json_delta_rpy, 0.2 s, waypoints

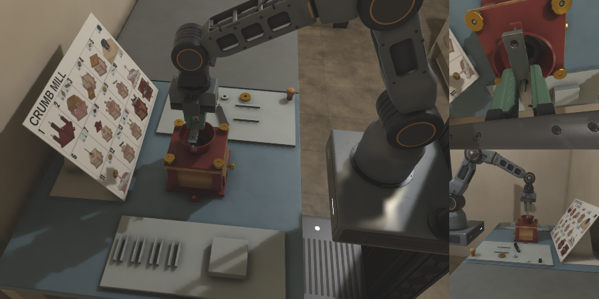R 523 44 196, 0 0 -100, -100 -1 0, 18. Base. Camera 399 614 782, 7 -64 -77, -99 -12 2

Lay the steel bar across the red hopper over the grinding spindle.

{"arm": {"position": {"x": 3.1, "y": -0.2, "z": -2.1}, "rotation": {"roll": -0.1, "pitch": 4.3, "yaw": -0.5}, "grip": 0.00}}
